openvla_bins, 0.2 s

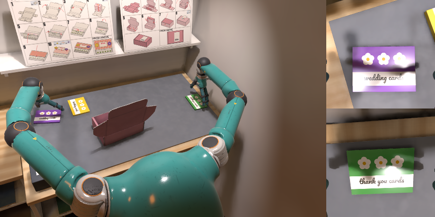R 214 -81 1507, -2 69 73, 43 67 -61, 126, tips 0 -83 141, 12 82 142, -12 83 142. L -605 1 1268, -19 43 88, 98 3 19, 126, tips 0 84 140, 12 -82 142, -12 -82 142. Base. Camera 1024, 13 -71 -69

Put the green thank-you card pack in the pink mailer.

125 143 140 128 129 130 255 128 130 130 128 126 129 128 126 129 128 128 128 128 128 128 255 128 128 128 128 128 128 128 128 128 128 128 128
